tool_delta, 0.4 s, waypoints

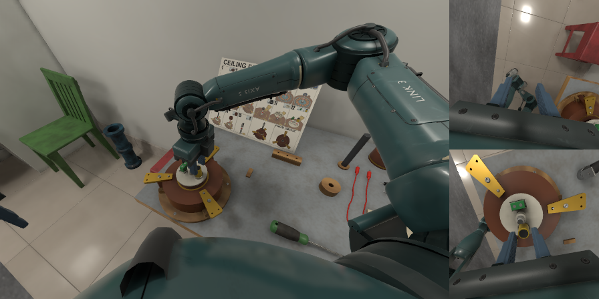R -77 377 303, -6 100 4, 45 -1 89, 29. L -408 330 101, 0 100 0, 44 0 90, 46. Base. Head -18 46. Camera 513, 0 72 70, 100 0 0

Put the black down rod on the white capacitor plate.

R457535466500499500506 L500500500
